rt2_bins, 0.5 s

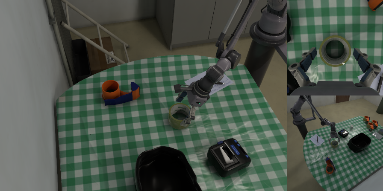R 501 290 52, 42 -6 -91, -14 -99 1, 106. Camera 799 968 1040, -14 -62 -77, -98 22 0

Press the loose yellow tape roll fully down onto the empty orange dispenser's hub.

0 128 128 128 128 128 128 122
